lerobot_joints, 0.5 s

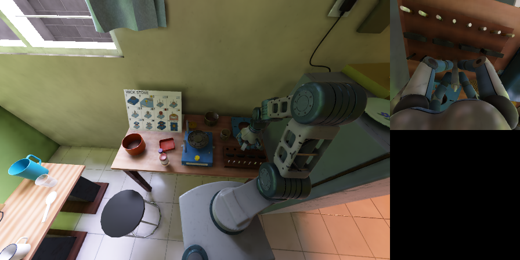R joints 77 -64 13 135 0 32 -55, 367 -226 83, 1 0 -100, 74 67 0, 21, tips 0 -19 157, 21 0 157, 0 21 157, -21 0 157. Torso joints 485. Base. Head -11 52. Camera 13 149 773, 60 -12 -79, -19 -98 0
{"j1.pos": 77.1, "j2.pos": -63.8, "j3.pos": 12.8, "j4.pos": 135.2, "j5.pos": 0.0, "j6.pos": 31.8, "j7.pos": -55.4, "grip.pos": 13, "thumb_x.pos": 0.0, "thumb_y.pos": -19.3, "thumb_z.pos": 157.5, "index_x.pos": 20.8, "index_y.pos": 0.0, "index_z.pos": 157.0, "middle_x.pos": 0.0, "middle_y.pos": 20.6, "middle_z.pos": 157.2, "ring_x.pos": -21.0, "ring_y.pos": 0.0, "ring_z.pos": 157.2, "t1.pos": 485.3, "forward.pos": 0.0, "left.pos": 0.0, "turn_left.pos": 0.0, "pan.pos": -11.0, "tilt.pos": 52.3}

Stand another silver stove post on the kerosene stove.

{"j1.pos": 76.9, "j2.pos": -63.6, "j3.pos": 14.2, "j4.pos": 135.3, "j5.pos": 0.0, "j6.pos": 30.1, "j7.pos": -55.4, "grip.pos": 5, "thumb_x.pos": 0.0, "thumb_y.pos": -11.9, "thumb_z.pos": 157.5, "index_x.pos": 13.8, "index_y.pos": 0.0, "index_z.pos": 157.0, "middle_x.pos": 0.0, "middle_y.pos": 15.5, "middle_z.pos": 157.2, "ring_x.pos": -12.8, "ring_y.pos": 0.0, "ring_z.pos": 157.3, "t1.pos": 485.3, "forward.pos": 0.0, "left.pos": 0.0, "turn_left.pos": 0.0, "pan.pos": -10.9, "tilt.pos": 52.2}
